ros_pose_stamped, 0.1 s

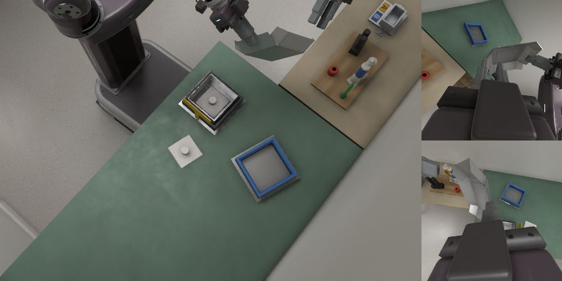R 460 25 312, 80 0 -61, 17 -96 23, 0. L 562 182 296, 11 -87 -48, -76 -38 53, 22. Base. Camera 684 -482 1314, -14 22 -96, 80 60 2
right_pose: {position: {x: 0.4595, y: 0.0251, z: 0.3121}, orientation: {x: 0.887, y: 0.131, z: 0.439, w: 0.066}}
right_gripper: {position: 0.0002}
left_pose: {position: {x: 0.5624, y: 0.1823, z: 0.2956}, orientation: {x: 0.790, y: -0.337, z: 0.257, w: 0.443}}
left_gripper: {position: 0.0222}
base: {forward: 0.0000, left: 0.0000, turn_left: 0.000}

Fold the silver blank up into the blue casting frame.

right_pose: {position: {x: 0.4596, y: 0.0266, z: 0.3120}, orientation: {x: 0.886, y: 0.131, z: 0.439, w: 0.066}}
right_gripper: {position: 0.0000}
left_pose: {position: {x: 0.5624, y: 0.1842, z: 0.2956}, orientation: {x: 0.790, y: -0.337, z: 0.257, w: 0.444}}
base: {forward: 0.0000, left: -0.0003, turn_left: 0.000}
